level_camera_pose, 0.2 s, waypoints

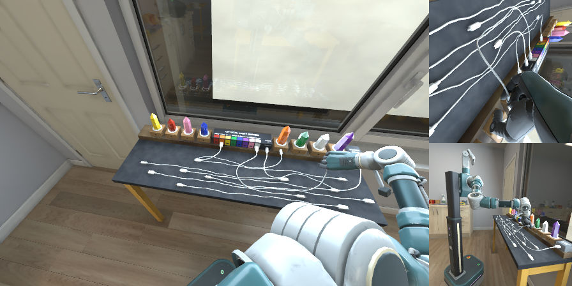R 515 586 394, 29 78 56, -96 25 14, 10, tips 18 29 107, 18 65 108, 6 44 74, -10 41 65, -21 39 59. Base. Head -35 48. Camera 693, 0 74 67, 100 0 0
R629647348529578556404525514010t500500500i500500500m500500500r500500500l500500500 B500500500 E500500

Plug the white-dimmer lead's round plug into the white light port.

R629647348529578556404525514011l501500500
